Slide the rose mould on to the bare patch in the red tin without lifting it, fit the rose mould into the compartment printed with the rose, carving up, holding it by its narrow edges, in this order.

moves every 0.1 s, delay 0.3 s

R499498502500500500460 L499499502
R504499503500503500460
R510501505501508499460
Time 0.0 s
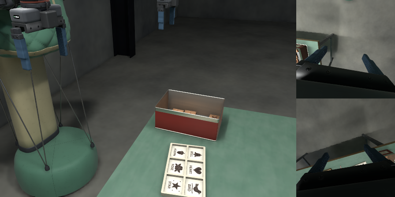C527 R437550404500600500546500589110e311513398 L523555533500600500546500589110e524516658

R517504507502513499460
R521505508503517499460
R523505509503518499460
R523504509503518498476
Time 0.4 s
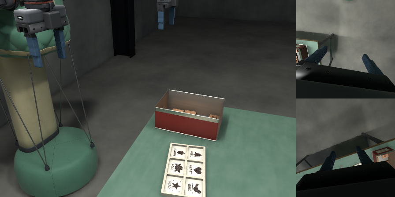C527 R440551405501600501553499585054e313512397 L523555533500600500546500589110e524517659

R522504509502518498500
R523505509502518498500
R523505509503518498500e524500499
R523505509503518498500e526498500
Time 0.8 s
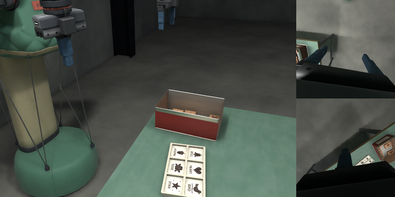C527 R450554408503600505574494567000e321513396 L523555533500600500546500589110e524517658

R523505509503518499500
R523504509503518498500
R523503509503518498500 L500497501
R523505509503518498500
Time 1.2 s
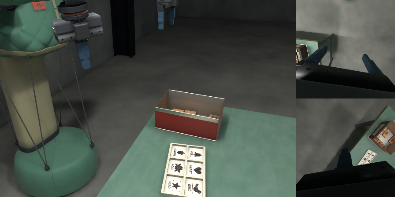C527 R461557411507599508590490543000e329512396 L523555533500600500546500589110e524516658

R524505509502518498500
R523505508502518498500
R523505509503518499500
R523505508503518499500
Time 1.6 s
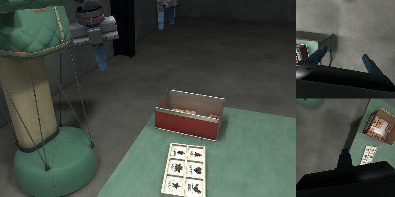C527 R471560414512599510598486516000e337513396 L523555533500600500546500589110e524517658

R524505509503518498500
R523504508502518498500
R523504508502518498500
R523505508503518498500e525500504
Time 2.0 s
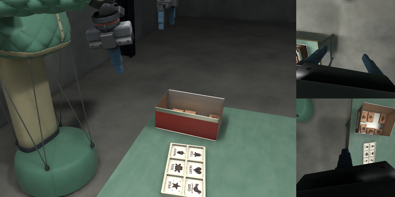C527 R482563417516598510598485489000e346514396 L523555533500600500546500589110e524517658

R524505509503518498500e527500505
R523504508502518498500e526504505 Le501501496
R523505508503518498500e526508505
R523503508503518498500e527502506
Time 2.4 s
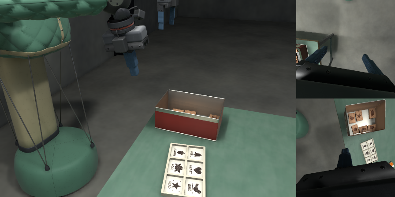C527 R493566420521597509591484461000e354515397 L523555533500600500546500589110e524517658

R522506508502518499500e529504507
R523504508502519499500
R524504508503518498500
R523505507503518498500
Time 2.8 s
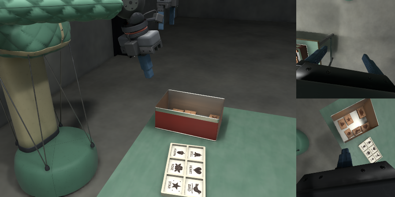C527 R503569422526596507576484437000e362515399 L523555533500600500546500589110e524516658

R522505508503518498500
R523505508502518498500
R523505508502518498500
R523504507503518498500
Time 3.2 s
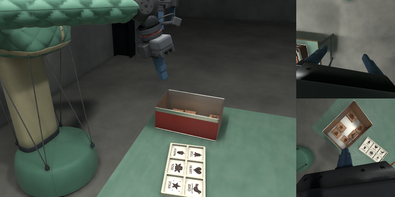C527 R514572425529596503555486418000e371516401 L523555533500600500546500589110e524516658

R522504507503518499500
R522504508502518499500
R523505508502518498500
R523505508502518498500e530504514
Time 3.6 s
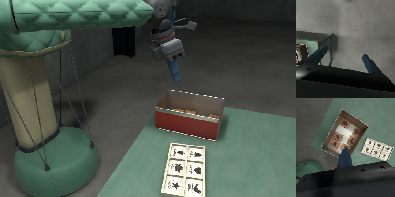C527 R524575427532595499530489405000e380518404 L523555533500600500546500589110e524516658

R522505508503518498500e531503515
R522504507503518498500
R522505507503519498500
R522505507502518499500
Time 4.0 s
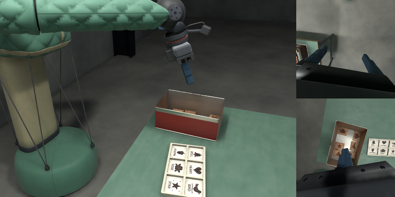C527 R535578430532594494503493400000e391518408 L523555533500600500546500589110e524516658

R522505507502518499500
R522504508502518498500
R516503506502513498500
R506500503501506499500
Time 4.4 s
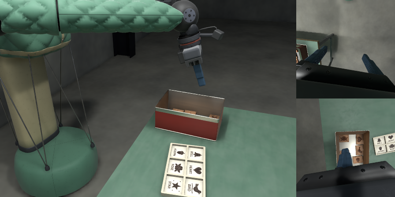C527 R545581433532594489475497403000e401519413 L523555533500600500546500589110e524516658

hold
R498497499 L498498500
hold
R499499500
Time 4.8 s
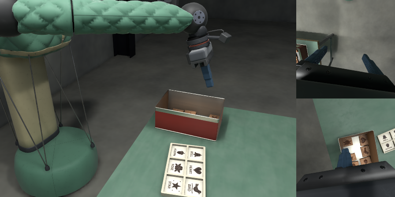C527 R551582434531594486460500408000e408520418 L523555533500600500546500589110e524516658

R499499501
R499498501
R498497501 L499498501
L499498501
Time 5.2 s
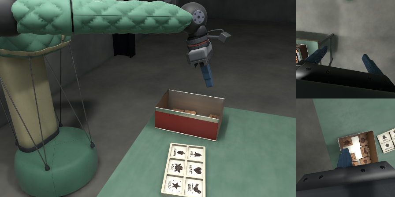C527 R551582434532594486460500408000e408520418 L523555533500600500546500589110e524516658

hold
hold
R503508498
R507518495
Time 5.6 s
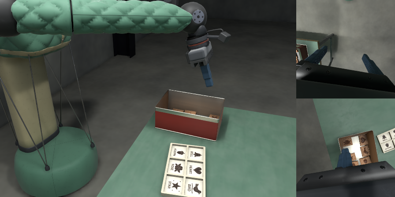C527 R550582434532594486460500408000e408520418 L523555533500600500546500589110e524516658

R509524493
R510526492
R509527494
R507525494
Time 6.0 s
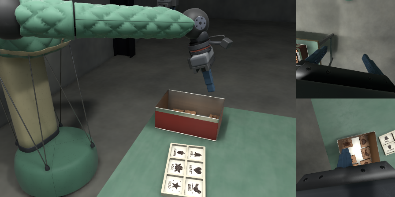C527 R553587432531594486460500408000e409522419 L523555533500600500546500589110e524516658

R505523496
R503521498
R500519499
R499517500
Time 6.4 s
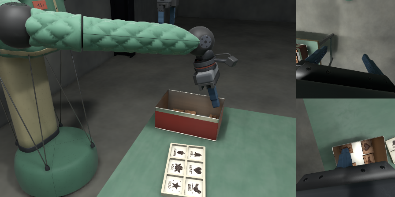C527 R557600429531594486460500408000e413529422 L523555533500600500546500589110e524516658

R499511500
R499505500
R499504500
R499504501
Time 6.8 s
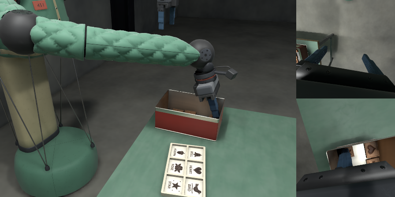C527 R557608429531594486460500408000e415534423 L523555533500600500546500589110e524516659

R499501501500499500500
hold
hold
R497501500
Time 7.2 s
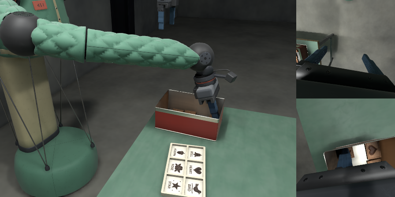C527 R557610429532594486460500408000e415535424 L523555533500600500546500589110e524516658

R496502500
R495502499
R495502499
R495502499
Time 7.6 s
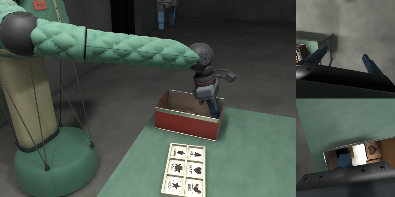C527 R557610429532594486461500408000e415535423 L523555533500600500546500589110e524516658

R495502498
R495502498e505503505
R495502499
R495502499
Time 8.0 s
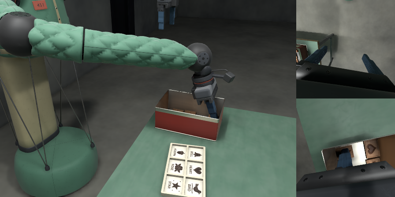C527 R556610428532594486461500408000e413535423 L523555533500600500546500589110e524516658

R495502499
R495502498
R495502498
R494502498
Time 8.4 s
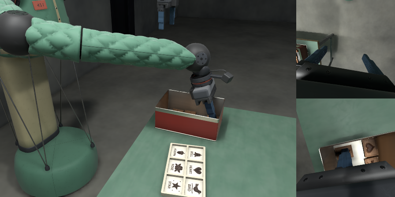C527 R555610428532594487461500408000e412534422 L523555533500600500546500589110e524516658

R494502498
R495502498
R495502499
R495502499
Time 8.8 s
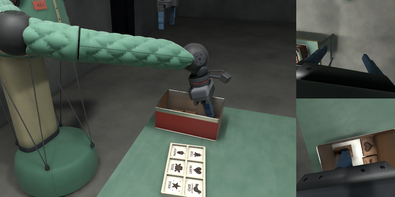C527 R553610427532594487461500408000e411534421 L523555533500600500546500589110e524516658

R495502499
R495502498
R495502498
R495502499
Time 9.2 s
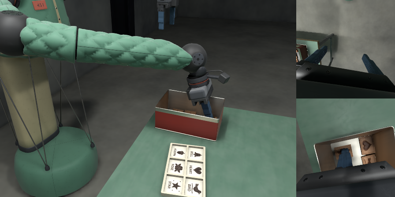C527 R552610427532594487461500408000e410534420 L523555533500600500546500589110e524516658

R495502499
R495502499
R495502498
R496502499
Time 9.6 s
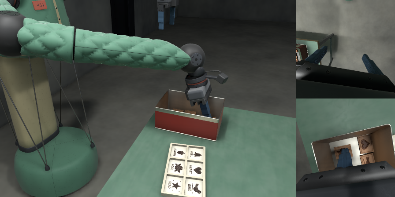C527 R550610427532594487461500408000e408534419 L523555533500600500546500589110e524516658

hold
hold
R497502500
R495502500
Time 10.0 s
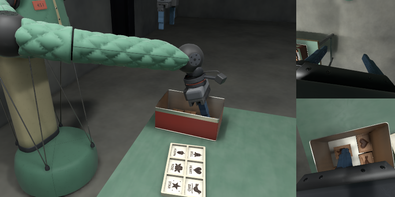C527 R549610426532594487461500408000e407534418 L523555533500600500546500589110e524516658

R495502499
R495502499
R495502500
R495502500
R495502500
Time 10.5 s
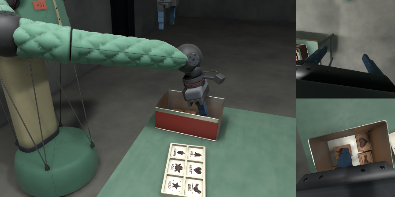C527 R548610426532594487461500408000e406534418 L523555533500600500546500589110e524516658

R495502500
hold
hold
hold
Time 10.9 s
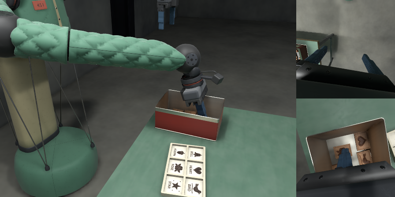C527 R547610426532594486461500408000e405534417 L523555533500600500546500589110e524516658

R499497500
R499493501500500501540
R502492502500500500540
R504494504500501500540
R505496505500501500538
R506497505
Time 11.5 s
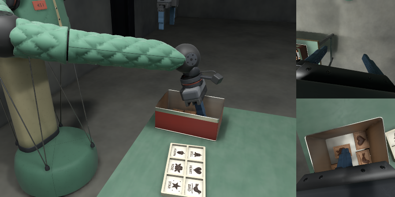C527 R546610426531594487461500408001e405533416 L523555533500600500546500589110e524516658

hold
L499499500
hold
hold
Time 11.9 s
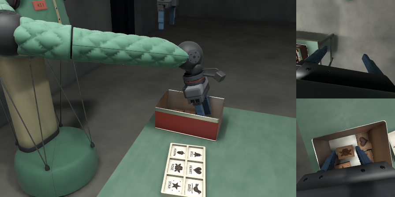C527 R549609427531594486460500408061e407533418 L523555533500600500546500589110e524516658

hold
hold
R499497501
hold
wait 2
